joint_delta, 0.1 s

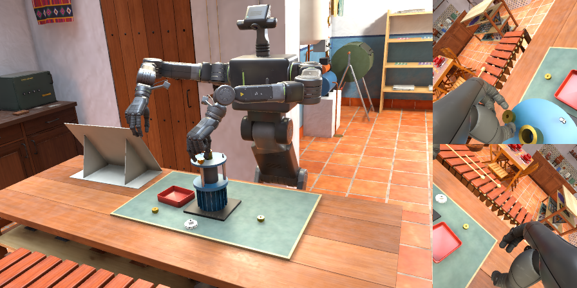R joints 110 61 -107 99 80 -57 34, 534 -308 1116, 0 0 -100, 99 15 0, 41, tips 15 19 124, 24 75 126, 6 75 125, -10 40 66, -22 39 59. L joints 90 16 -87 69 73 -59 27, 614 1 1077, 0 1 -100, -87 50 0, 15, tips 14 -26 124, 16 -67 125, 6 -44 65, -10 -41 58, -22 -41 52. Torso joints 378. Base. Camera 1572 614 1519, -82 -47 -33, -47 88 -7

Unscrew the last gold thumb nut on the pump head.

R499500499500499500501501t500500500i500499500m500500500r500500500l500500500 L466494566417652502145499t501500501i500502500m500501509r500501508l501502508 B500500500
